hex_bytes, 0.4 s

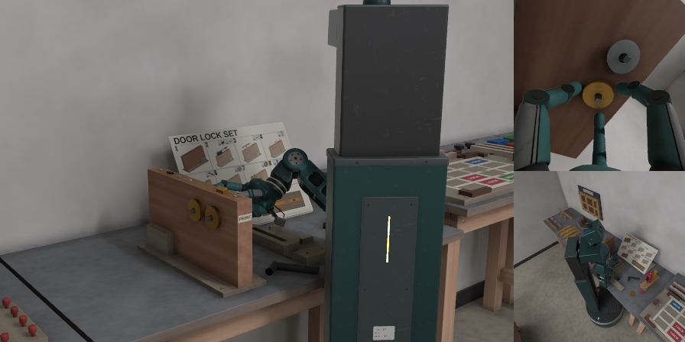R -87 436 1485, -79 -1 -61, 1 -100 1, 61, tips 0 -40 152, 33 19 152, -33 19 152. Base. Camera 592, 0 23 97, 100 0 0

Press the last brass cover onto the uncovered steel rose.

80280368C8008008009698008117FB8008008008008008008028007FE
